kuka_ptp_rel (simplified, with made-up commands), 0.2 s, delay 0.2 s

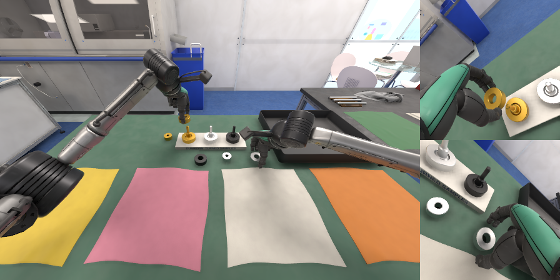R joints 86 59 -78 121 -132 75 -115, 533 -172 21, 0 0 -100, 100 -1 0, 67, tips 15 6 124, 23 87 126, 6 88 126, -10 40 66, -22 39 60. L joints 79 24 -48 89 36 -93 42, 649 98 115, 0 1 -100, -100 0 0, 37, tips 16 -19 124, 24 -72 125, 7 -71 126, -10 -43 56, -22 -42 50. Torso joints 167. Base. Head 0 28. Camera 191 0 396, 75 0 -66, 0 -100 0

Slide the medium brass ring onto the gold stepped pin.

R: PTP_REL {A1 0.00, A2 -0.05, A3 -0.01, A4 -0.05, A5 0.00, A6 0.01, A7 -0.01}
R: GRIP(66.7)
L: PTP_REL {A1 -1.40, A2 0.30, A3 -0.09, A4 1.59, A5 -0.43, A6 0.24, A7 1.17}
L: GRIP(22.5)
